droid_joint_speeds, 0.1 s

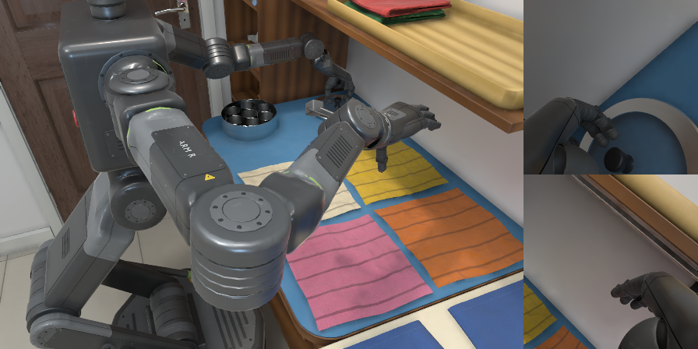R joints 90 85 -95 128 -144 28 -124, 479 -280 1022, 47 17 -86, 81 29 50, 96, tips 15 -12 123, 21 106 124, 4 106 125, -13 107 122, -28 104 102. L joints 55 24 -31 49 38 -56 1, 679 303 802, 0 0 -100, -100 8 0, 46, tips 15 -16 124, 24 -77 125, 7 -77 125, -10 -40 66, -21 -39 60. Torso joints 292. Base. Camera 6 -822 1470, 26 75 -61, 94 -35 -3

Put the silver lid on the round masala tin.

[0.00, 0.00, 0.00, 0.00, 0.00, 0.00, 0.00, 0.00, 0.000, 0.000, 0.000, 0.000, 0.000, 0.000, 0.000, 0.000, 0.000, 0.000, 0.000, 0.000, 0.000, 0.000, 0.000, -0.01, -0.02, 0.00, -0.05, 0.00, 0.05, -0.02, 0.52, 0.000, 0.000, 0.000, 0.000, 0.000, 0.000, 0.000, 0.000, 0.000, 0.000, 0.000, 0.000, 0.000, 0.000, 0.000, 0.000, 0.000, 0.000, 0.00]
